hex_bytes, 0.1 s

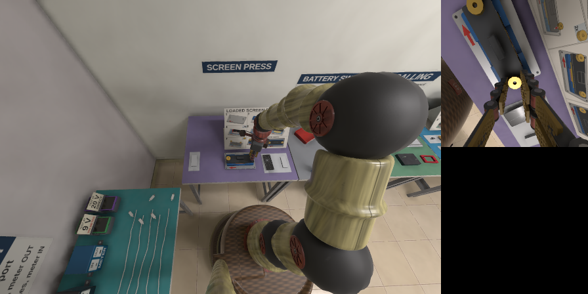R 177 744 407, 0 100 -1, 36 1 93, 22. Camera 1508, 0 85 53, 100 0 0

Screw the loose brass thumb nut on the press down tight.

8027F88008057FCA95C01
